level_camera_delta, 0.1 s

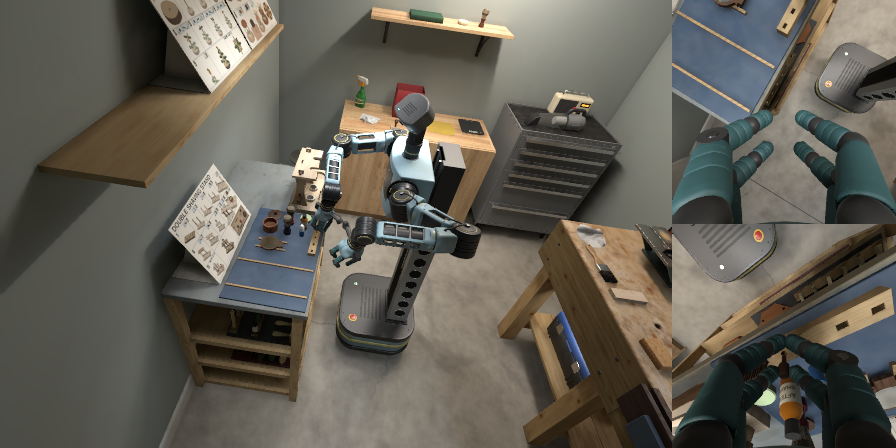R 48 1090 1161, -11 99 8, -61 0 -79, 0, tips 19 -5 131, 19 8 131, -19 12 132, -19 -12 132. L 120 936 845, -21 93 29, 92 9 38, 21, tips 19 18 131, 19 -19 131, -19 -19 131, -19 18 131. Base. Camera 1155, 7 67 74, 99 -11 0

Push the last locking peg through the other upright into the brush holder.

R500494500500500500500t500502499i500496498m500493498r500507498 L500500500500500500501t500500500i500500500m500500500r500500500 B500500500
